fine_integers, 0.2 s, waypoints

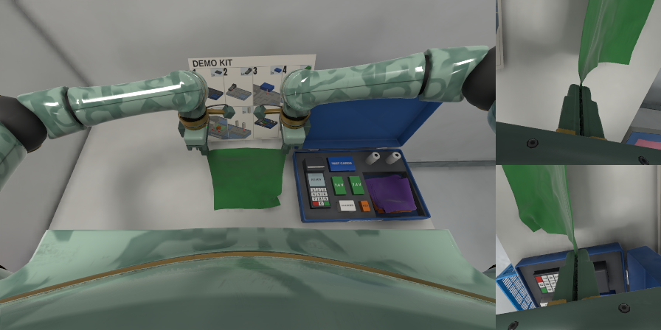R 404 -113 170, -9 -1 -100, 100 2 -9, 2. L 400 129 171, -9 0 -100, -100 -2 9, 1. Base. Head 0 63. Camera 96 0 670, 45 0 -89, 0 -100 0
40441,-11344,16952,-21556,-22029,1037,186,39952,12874,17055,22015,-21495,-1079,121,0,0,0,-12,11001

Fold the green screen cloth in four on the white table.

40414,-11341,15211,-21872,-22347,390,5,39925,12876,15315,22330,-21800,-416,0,-7,8,6,-16,10996
